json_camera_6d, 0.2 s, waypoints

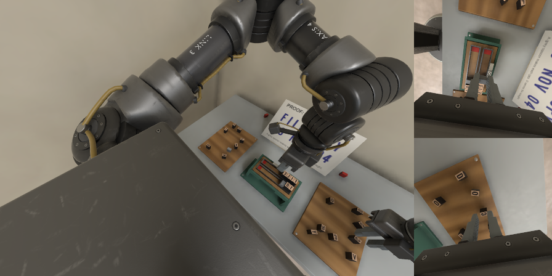R 458 287 396, 0 59 80, 60 65 -48, 21. L 249 89 449, 0 59 81, 73 -55 40, 17. Base. Camera 549, 0 -59 -81
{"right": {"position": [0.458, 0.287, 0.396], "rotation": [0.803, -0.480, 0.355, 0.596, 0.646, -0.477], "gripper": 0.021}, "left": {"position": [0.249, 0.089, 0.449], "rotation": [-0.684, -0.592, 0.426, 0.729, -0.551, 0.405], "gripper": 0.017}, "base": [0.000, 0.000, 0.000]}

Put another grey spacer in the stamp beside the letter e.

{"right": {"position": [0.460, 0.288, 0.396], "rotation": [0.806, -0.477, 0.352, 0.593, 0.649, -0.478], "gripper": 0.021}, "left": {"position": [0.251, 0.091, 0.449], "rotation": [-0.687, -0.590, 0.425, 0.727, -0.554, 0.405], "gripper": 0.000}, "base": [0.000, 0.000, 0.000]}
